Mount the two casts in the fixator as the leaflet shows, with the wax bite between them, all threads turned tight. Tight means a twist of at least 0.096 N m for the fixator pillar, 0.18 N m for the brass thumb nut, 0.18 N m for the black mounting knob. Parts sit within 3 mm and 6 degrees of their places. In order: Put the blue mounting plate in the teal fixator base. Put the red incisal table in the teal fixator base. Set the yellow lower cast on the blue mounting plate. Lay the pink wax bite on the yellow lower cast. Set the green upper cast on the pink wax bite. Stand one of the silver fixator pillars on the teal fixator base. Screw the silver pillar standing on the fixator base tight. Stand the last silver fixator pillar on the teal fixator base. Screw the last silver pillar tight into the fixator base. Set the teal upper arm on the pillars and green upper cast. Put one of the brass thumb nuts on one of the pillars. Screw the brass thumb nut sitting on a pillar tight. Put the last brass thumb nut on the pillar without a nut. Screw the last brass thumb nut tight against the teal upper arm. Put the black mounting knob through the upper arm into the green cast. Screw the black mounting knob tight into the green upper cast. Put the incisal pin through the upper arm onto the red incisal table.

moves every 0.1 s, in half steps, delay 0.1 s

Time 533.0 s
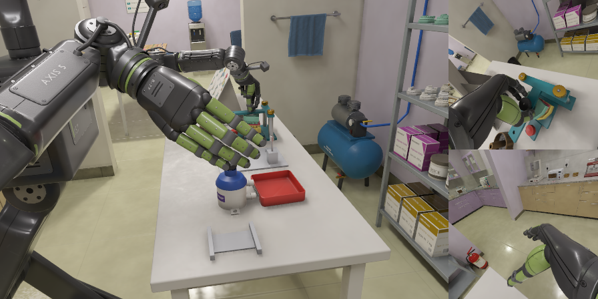C524 R497541362571564529538500408096t515488623i521606624m504606625r487607622l472604602e427538305 L514596558498600501454500411033t522479624i521430625m500431625r490460564l479461558e428549554

Lt497489499i499508500m503508499r500500501
Lt496487498i499509499m503508498
Lt494492498i500508498m503506498
L497498500t494492498m503505498r500500501
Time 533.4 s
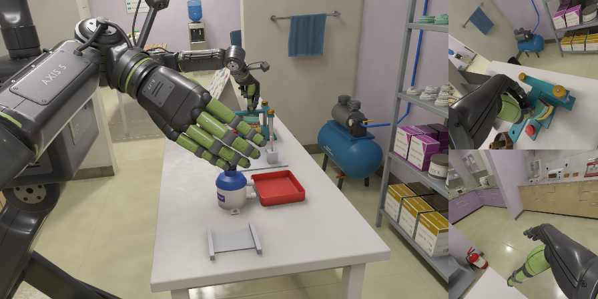C524 R497541362571564529538500408096t515488623i521606624m504606625r487607622l472604602e427538305 L514596557498600501454500411023t521473625i518434626m500436625r490460565l479461559e428549554

Lt494492498i502508498m504505498l500500501
Lt493491498i503508499m504505498
Lt493490498i504509499m505505498
Lt493489497i504509498m505505497
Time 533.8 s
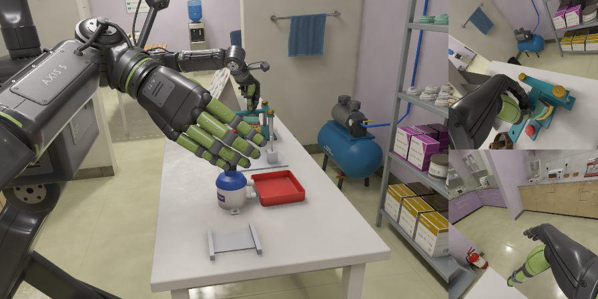C524 R497541362571564529538500408096t515488623i521606624m504606625r487607622l472604602e427538305 L514596558498600501454500411024t518474625i520436625m504435626r490460566l479461560e428549554

Lt494488497i503509498m505505498
Lt495488497i501509498
Li500508498
Lt498502500i503500500m501499499
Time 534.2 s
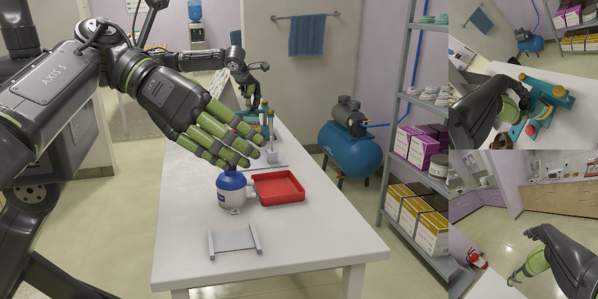C524 R497541362571564529538500408096t515488623i521606624m504606625r487607622l472604602e427538305 L514596557498600501454500411023t510475625i527440625m511433626r490460566l479461560e428549554

Lt498505500i505497500m501496499
Lt500505500i504496500
Lt504503500i499494500m496498500
Lt510501500i493493500m491501500
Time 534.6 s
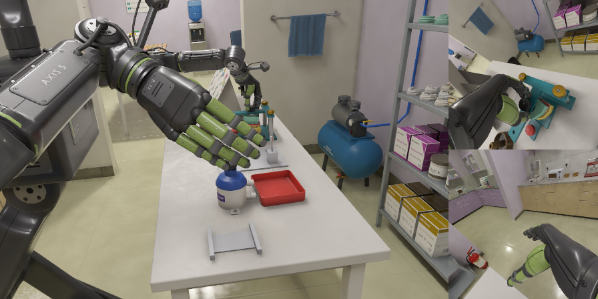C524 R497541362571564529538500408096t515488623i521606624m504606625r487607622l472604602e427538305 L514596558498600501454500411030t508479624i531439625m513429625r490460566l479461560e428549554

Lt513499500i489493500m488503500
Lt511497500i490495500m490505500
Lt505494500i494500500m495505500
Lt499489499i497506499m500508499
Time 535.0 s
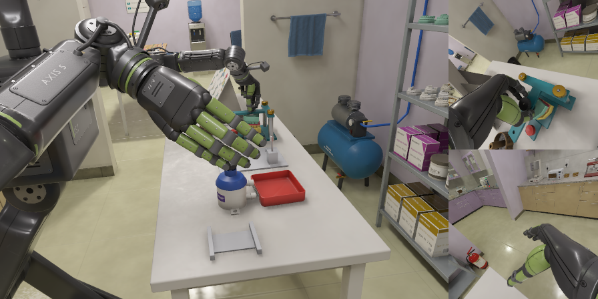C524 R497541362571564529538500408096t515488623i521606624m504606625r487607622l472604602e427538305 L514596558498600501454500411033t521479625i521431625m500432625r490460566l479461560e428549554

Lt496487498i499510499m503509498
Lt494491498i500509499
Lm503505499
Lt494491498i502507498m504505498
